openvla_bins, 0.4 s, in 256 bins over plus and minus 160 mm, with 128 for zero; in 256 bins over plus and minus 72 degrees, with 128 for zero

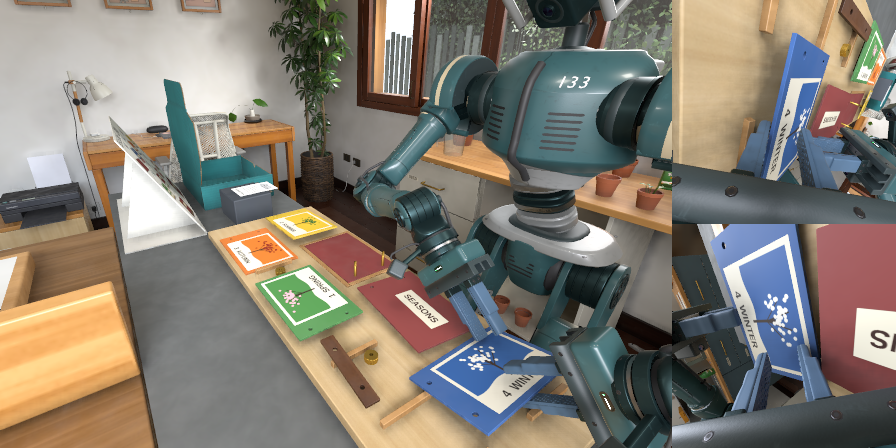R 222 153 529, 43 85 -31, -35 47 81, 30. L 231 196 442, -43 32 85, -37 -91 16, 30. Base. Camera 423, -1 -90 -43

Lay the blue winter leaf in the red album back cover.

128 128 128 128 128 128 69 128 128 128 128 128 128 1 128 128 128
